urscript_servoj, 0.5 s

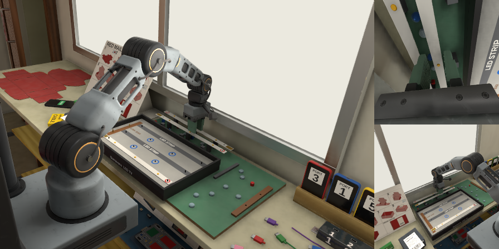R joints -11 49 74 0 57 101, 610 111 84, 0 0 -100, -100 0 0, 26. Torso joints 538. Base. Camera -227 -667 698, 63 62 -47, 72 -69 6
servoj([-0.2000, 0.8629, 1.2940, -0.0005, 0.9893, 1.7688])
rq_move(185)
set_torso([0.538])
set_base([0.000, 0.000, 0.0000])

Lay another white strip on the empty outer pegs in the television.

servoj([-0.1962, 0.8746, 1.2882, -0.0008, 0.9791, 1.7739])
set_base([0.000, 0.000, 0.0003])
